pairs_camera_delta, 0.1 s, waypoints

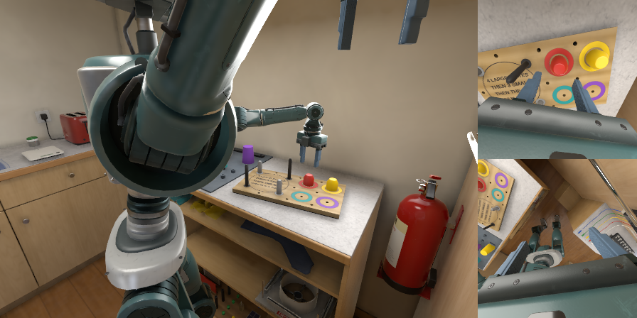R 201 -182 355, 2 93 37, 29 35 -89, 110. L 292 11 974, 2 93 37, 63 27 -72, 58. Base. Camera 1341, -2 -93 -37

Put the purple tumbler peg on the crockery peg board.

R: position x=+0 y=+0 z=+0 | L: position x=-29 y=-19 z=+5 rotation rx=+0.1 ry=+0.2 rz=+0.1
